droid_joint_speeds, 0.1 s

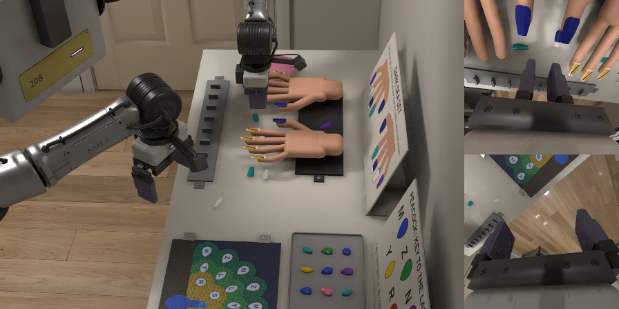R joints 95 36 -83 104 96 -98 69, 505 -141 275, 0 0 -100, 0 -100 0, 94. L joints 86 68 -105 127 78 -77 91, 388 313 95, 0 0 -100, 50 -87 0, 21. Torso joints 391. Base. Camera 1234 -853 1232, -46 58 -67, 81 58 -6

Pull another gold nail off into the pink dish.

[-0.02, 0.00, -0.01, 0.01, -0.02, 0.02, 0.00, 0.00, 0.00, -0.52, -0.12, -0.18, -0.05, 0.10, 0.36, 0.78, 0.012, 0.000, 0.000, 0.00]
